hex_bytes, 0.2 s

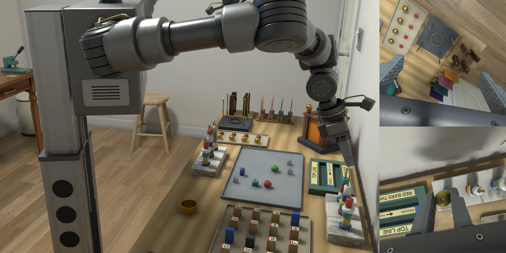R 405 439 902, 40 91 -12, -28 0 -96, 22. L 154 258 1539, 0 100 0, -6 0 100, 110. Camera 592, 0 36 93, 100 0 0

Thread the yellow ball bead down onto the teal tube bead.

7BF7F8868800800800D71800800800800800800000
